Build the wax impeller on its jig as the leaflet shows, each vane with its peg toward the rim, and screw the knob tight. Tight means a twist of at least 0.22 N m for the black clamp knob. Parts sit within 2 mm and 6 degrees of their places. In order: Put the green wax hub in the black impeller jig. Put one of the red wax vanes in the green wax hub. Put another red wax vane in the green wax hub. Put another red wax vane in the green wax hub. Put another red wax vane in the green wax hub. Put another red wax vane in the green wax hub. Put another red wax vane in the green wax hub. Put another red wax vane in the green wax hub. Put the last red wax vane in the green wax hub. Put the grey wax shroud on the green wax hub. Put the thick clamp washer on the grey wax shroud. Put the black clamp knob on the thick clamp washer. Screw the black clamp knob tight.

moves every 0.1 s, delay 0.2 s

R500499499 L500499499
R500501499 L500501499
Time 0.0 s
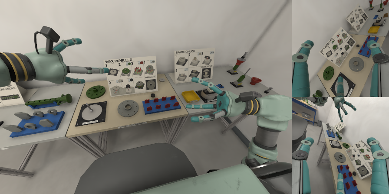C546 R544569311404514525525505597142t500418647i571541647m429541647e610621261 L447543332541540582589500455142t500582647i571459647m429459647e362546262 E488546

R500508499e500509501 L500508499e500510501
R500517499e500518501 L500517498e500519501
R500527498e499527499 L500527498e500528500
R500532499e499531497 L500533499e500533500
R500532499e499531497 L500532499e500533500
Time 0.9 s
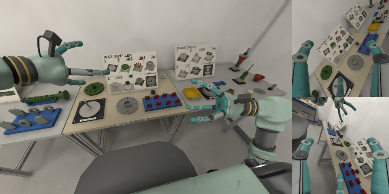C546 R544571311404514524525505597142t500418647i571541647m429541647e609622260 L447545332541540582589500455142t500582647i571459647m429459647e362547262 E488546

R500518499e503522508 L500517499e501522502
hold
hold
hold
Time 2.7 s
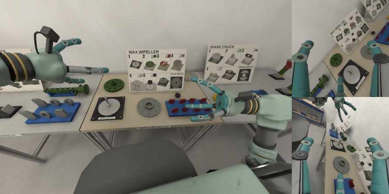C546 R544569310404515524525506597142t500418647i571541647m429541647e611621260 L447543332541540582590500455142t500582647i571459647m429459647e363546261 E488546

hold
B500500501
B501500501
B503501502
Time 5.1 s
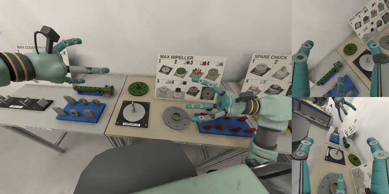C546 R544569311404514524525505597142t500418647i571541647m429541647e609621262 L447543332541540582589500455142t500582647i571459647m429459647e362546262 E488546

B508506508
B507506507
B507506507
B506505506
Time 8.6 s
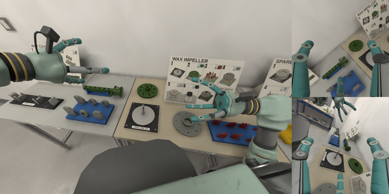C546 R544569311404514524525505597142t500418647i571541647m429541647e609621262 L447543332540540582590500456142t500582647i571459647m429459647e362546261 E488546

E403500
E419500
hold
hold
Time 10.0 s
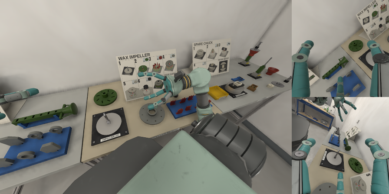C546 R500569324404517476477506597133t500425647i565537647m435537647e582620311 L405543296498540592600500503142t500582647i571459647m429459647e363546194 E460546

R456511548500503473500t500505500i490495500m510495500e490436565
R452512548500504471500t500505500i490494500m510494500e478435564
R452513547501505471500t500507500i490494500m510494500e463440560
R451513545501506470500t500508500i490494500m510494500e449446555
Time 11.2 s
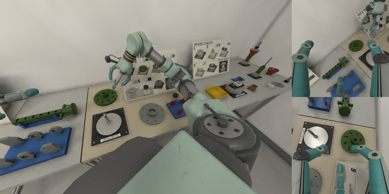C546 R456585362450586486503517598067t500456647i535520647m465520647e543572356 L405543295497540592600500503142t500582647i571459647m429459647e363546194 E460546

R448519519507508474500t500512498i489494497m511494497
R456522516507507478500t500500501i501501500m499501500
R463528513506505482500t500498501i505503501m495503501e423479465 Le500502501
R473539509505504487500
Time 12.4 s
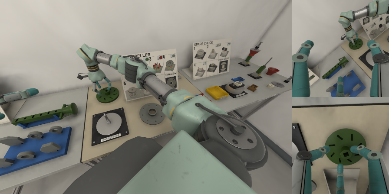C546 R427610376500600500524500597061t500461647i533519646m467519646e490555344 L406542295498540592600500503142t500582647i571459647m429459647e363545194 E460546

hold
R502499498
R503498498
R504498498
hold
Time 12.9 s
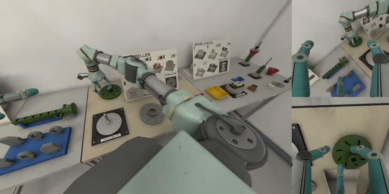C546 R427610376500600500523500597061t500461647i533519646m467519646e490555344 L406543295498540592600500503142t500582647i571459647m429459647e363546194 E460546

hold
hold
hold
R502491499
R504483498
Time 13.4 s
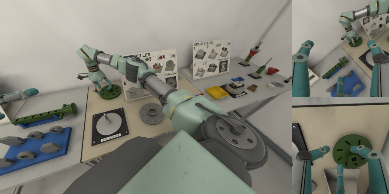C546 R428610376500600500523500597061t500461647i533519646m467519646e491556344 L406543295498540592600500503142t500582647i571459647m429459647e363546194 E460546

R516474495
R531471491
R550474486
R564479482500500501500
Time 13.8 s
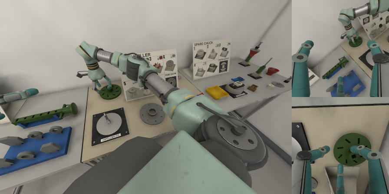C546 R429605375500600500523500597061t500461647i533519646m467519646e492553345 L406543295498540592600500503142t500582647i571459647m429459647e364546194 E460546

R575483478e579505528 Le500502502
R582485476e583505523
R581486476e579504516
R576487478e572501510
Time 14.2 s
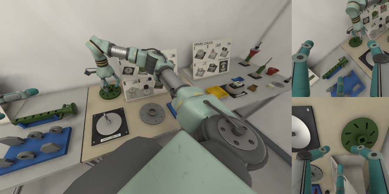C546 R447599370499600501523499597061t500461647i533519646m467519646e512552354 L406542295498540592600500502142t500582647i571459647m429459647e363545194 E460546

R562489481e556500506
R547492485e542500502
R530494490e525500501
hold
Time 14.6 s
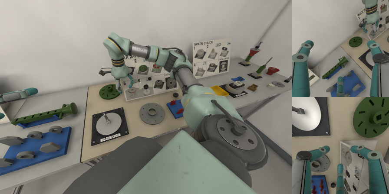C546 R468595363499600501523499597061t500461647i533519646m467519646e535553358 L406542295498540592600500502142t500582647i571459647m429459647e363545194 E460546

R507498497
hold
hold
hold
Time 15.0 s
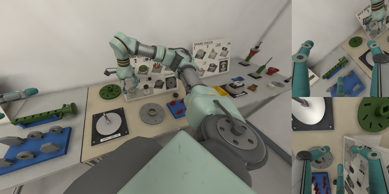C546 R474594361500600500523500597061t500461647i533519646m467519646e542553358 L405542295498540592600500503142t500582647i571459647m429459647e363545194 E460546

B502500507
B506500523
B510501541
B512502551
B512502549
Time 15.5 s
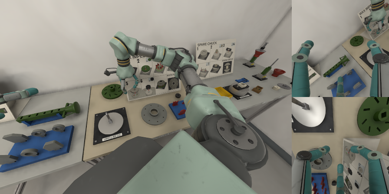C546 R474594362499600500523500597061t500461647i533519646m467519646e541553358 L405542295497540592600501503142t500582647i571459647m429459647e362545194 E460546

B509501537
B504500519
hold
hold
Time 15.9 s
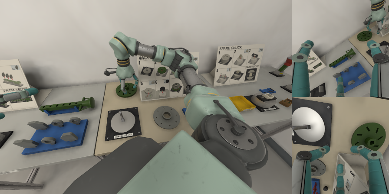C546 R474594361500600500523500597061t500461647i533519646m467519646e544553357 L406543295498540592600500502142t500582647i571459647m429459647e364545194 E460546

hold
hold
hold
hold
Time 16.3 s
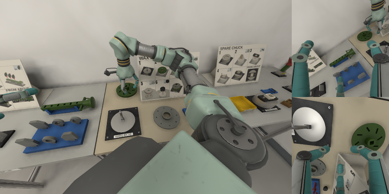C546 R474594361499600500523500597061t500461647i533519646m467519646e541553358 L406542295497540592600501503142t500582647i571459647m429459647e363545194 E460546

hold
hold
hold
hold
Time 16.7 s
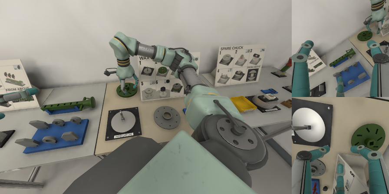C546 R474594361500600500523500597061t500461647i533519646m467519646e542553358 L406542295498540592600500502142t500582647i571459647m429459647e363545194 E460546

hold
R499497505
R497495511
R493491523
R489488535
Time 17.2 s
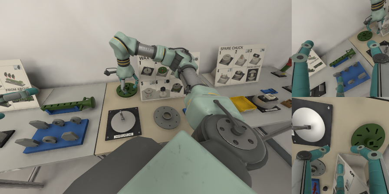C546 R474594362500600500523500597061t500461647i533519646m467519646e542553358 L405542295498540592600500503142t500582647i571459647m429459647e363545194 E460546

R485484548
R482482559
R480485565
R480493565
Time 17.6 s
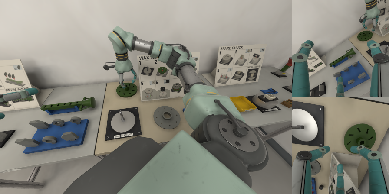C546 R470591373500600499523501597061t500461647i533519646m467519646e538549358 L405542295498540592600500503142t500582647i571459647m429459647e363545194 E460546

R484512552
R490533536e468518497
R495547519e481530500
R499552508e492536500
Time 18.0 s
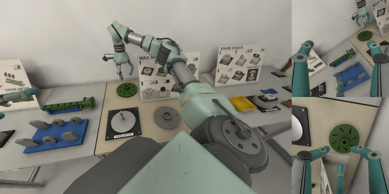C546 R465590391499600499524501597061t500461647i533519646m467519646e526543356 L406542295498540592600500503142t500582647i571459647m429459647e363545194 E460546

R500543503501500500500e494531500
R501533500
R501520499
hold
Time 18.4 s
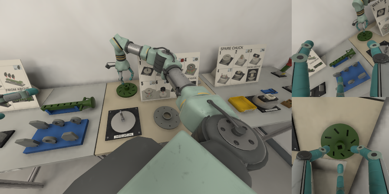C546 R464605395500600500523500597061t500461647i533519646m467519646e522552356 L406542295498540592600500503142t500582647i571459647m429459647e363545194 E460546

hold
hold
hold
hold
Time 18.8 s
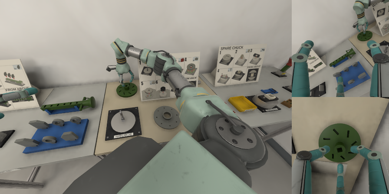C546 R464608395500600500523500597061t500461647i533519646m467519646e523556356 L406542295498540592600500503142t500582647i571459647m429459647e363545194 E460546

hold
hold
R500499499
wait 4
R501504499
R501511499
R501520499
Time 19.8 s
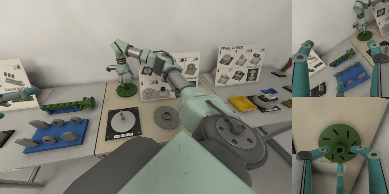C546 R464609395500600500523500597061t500461647i533519646m467519646e522556356 L406542295498540592600500503142t500582647i571459647m429459647e363545194 E460546

R501525499
R501524499500500500500
R501520498
R501512499
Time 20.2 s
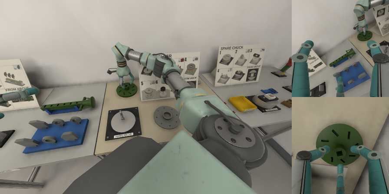C546 R464614395500600500523500597061t500461647i533519646m467519646e522559356 L406542295498540592600500503142t500582647i571459647m429459647e363545194 E460546

hold
R501502499
hold
hold
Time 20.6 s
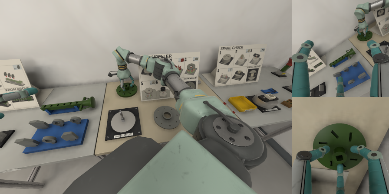C546 R464619395500600500523500597061t500461647i533519646m467519646e522562356 L406542295498540592600500503142t500582647i571459647m429459647e363545194 E460546

hold
Rt500504500i497498500m503498500
Rt500512500i490494500m510494500
Rt500512500
Rt500512500i490494500m510494500
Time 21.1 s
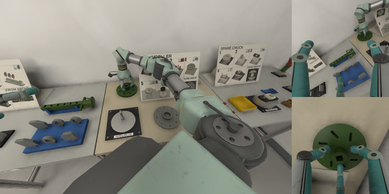C546 R464619395500600500523500597057t500463647i532518646m468518646e522562356 L406542295498540592600500503142t500582647i571459647m429459647e363545194 E460546

Rt500511500i490494500m510494500
Rt500502499i497499499m504498499
Rt500505496i494497496m509495495
Rt500510494i489494493m514491492
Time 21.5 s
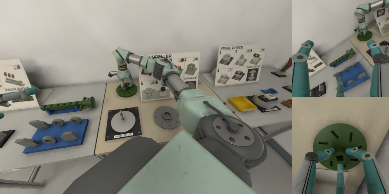C546 R464619395500600500523500597035t500475647i521512647m477514647e522562356 L406542295498540592600500503142t500582647i571459647m429459647e363545194 E460546

R501497499i490495495m513492494
R501491499t500509496m512492494
R501483497
R501470492500501500500
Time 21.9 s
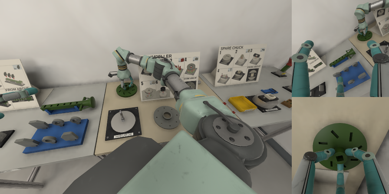C546 R464619395500600500523500597033t500475646i520511645m478513646e522562356 L406542295498540592600500503142t500582647i571459647m429459647e363545194 E460546

R502461483500502500500t500509497
R503456464500505500500t500511496i489494495m514490493
R504458446500508500500t500512495i487493494m516489492
R505462431500510500500t500514494i485492492m517488490e523493503 Le500502502
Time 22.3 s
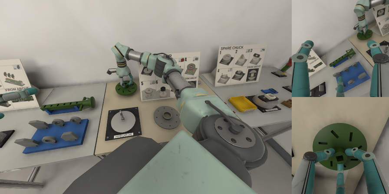C546 R464611393500600500525500597033t500475646i520511645m478513646e524558356 L406542295498540592600500503142t500582647i571459647m429459647e363545194 E460546

R506465423499511500500
R507466420499512500500i485492493
R507467419499512500500i486493493
R507467419499512500500e500488500
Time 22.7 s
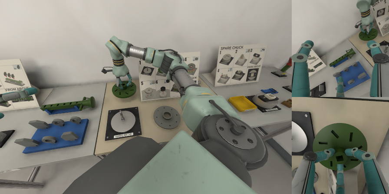C546 R464601376500600501532500595032t500476646i520511645m478513646e531554357 L406542295498540592600500502142t500582647i571459647m429459647e363545194 E460546

R506467419499512500500
R506467419499512500500e488484499
R506469421499512500500e481485498
R506477429499510500500
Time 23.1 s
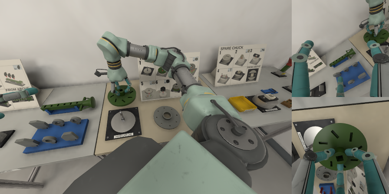C546 R466592352500600500544500590032t500476646i520511645m478513646e533552358 L406542295498540592600500502142t500582647i571459647m429459647e363545194 E460546

R505488440499509500500
R504501458
R503510475
R502510489
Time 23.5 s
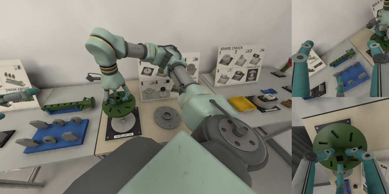C546 R467585329500600500555500584032t500476646i520511645m478513645e527549357 L405542295498540592600500503142t500582647i571459647m429459647e363546194 E460546

R501506496
hold
hold
hold
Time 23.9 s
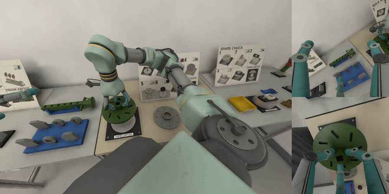C546 R467588324500600500556500583032t500476646i520511645m478513645e525552357 L405543295498540592600500503142t500582647i571459647m429459647e363546194 E460546

hold
hold
Ri486493494m517487491
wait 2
R502504500
R503510500499500499500
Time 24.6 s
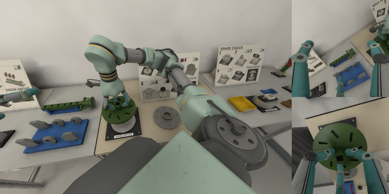C546 R467588324500600499556501583032t500475646i520511645m478512646e525552357 L406542295498540592600500503142t500582647i571459647m429459647e363546194 E460546

R503520501
R502527501
R501536500
R501543500
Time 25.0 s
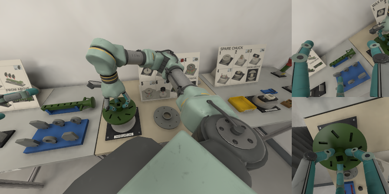C546 R467591324500600499556501583032t500475646i519511645m478512646e525554357 L406542295498540592600500503142t500582647i571459647m429459647e363546194 E460546

R501542499e506535498
R502537499e504530497
R502528499
R501520499
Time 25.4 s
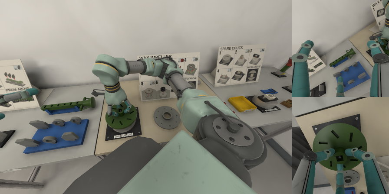C546 R468603325501600499556501583032t500475646i519511645m478512646e527562357 L406542295498540592600500503142t500582647i571459647m429459647e363546194 E460546

R501515499
R501513499500500501500
R501513499
R501512500
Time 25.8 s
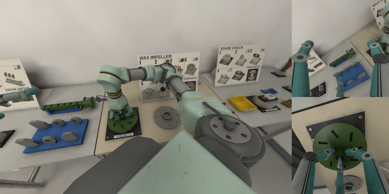C546 R468611325501600499556501583032t500475646i519511645m478512646e528568356 L406542295498540592600500503142t500582647i571459647m429459647e363545194 E460546

hold
Ri487492494m517487490
R501500499
hold
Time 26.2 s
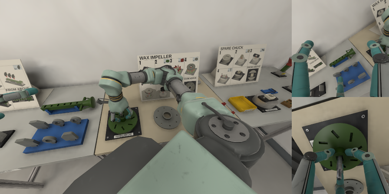C546 R468616325500600499556501583032t500475646i519511645m478512646e529571356 L406542295498540592600500503142t500582647i571459647m429459647e363545194 E460546

hold
R501501499t500507497i494496497m509493496
Rt500501500i499500500m500500501
Rt500499500i501501500m499501500
R501499499t500497500i502501500m498501500
R501493500t500496500i503502500m497501500
R501483500t500493500i507504500m494503500
R502466500i507505501m495503500
